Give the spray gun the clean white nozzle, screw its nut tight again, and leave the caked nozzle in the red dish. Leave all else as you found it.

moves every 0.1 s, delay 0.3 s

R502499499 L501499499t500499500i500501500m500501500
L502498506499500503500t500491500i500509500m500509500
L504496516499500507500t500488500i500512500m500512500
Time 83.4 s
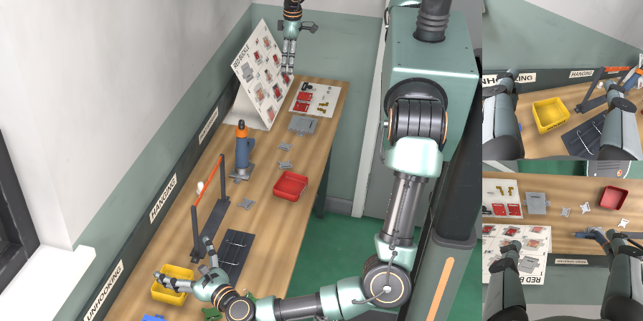C538 R533712662500600500480500402126t500425646i512574647m488574647e609631670 L458753480436507576574480564126t500575645i512426647m488426647e569718437

L508492531497498513500t500489500i500511500m500511500
L512486546495497519500t500492500i500511500m500511500
L513480552494495523500t500493500i500511500m500511500
L513475551494493524500t500494500i500511500m500511500
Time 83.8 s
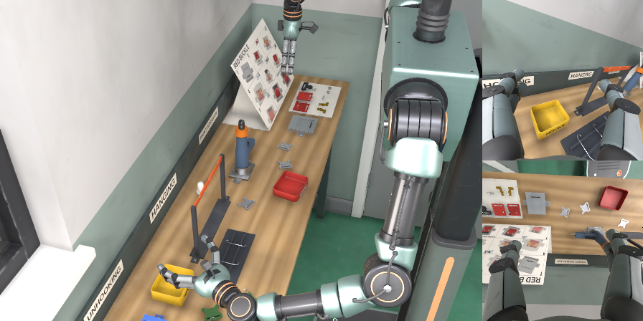C538 R533712662500600500480500402126t500425646i512574647m488574647e609631670 L459751487434503575575489566109t500564646i512438647m488438647e571720440

L512471543494491523500t500494500i500511500m500511500
L512468538493489522500t500494500i500511500m500511500
L509470529494489518500t500493500i500510500m500510500
L507476519495491513500t500492500i500504500m500504500
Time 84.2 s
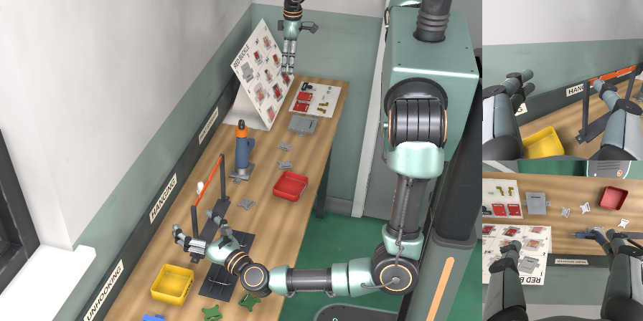C538 R533712663500600500480500402126t500425646i512574647m488574647e609631670 L463741508429487569566520572088t500556646i512451647m488451647e580726455

L505485510497495508500t500491500i500504500m500504500
L502494503498498504500t500491500
Lt500500499i500504500m500504500
Lt500492499i500510499m500510499
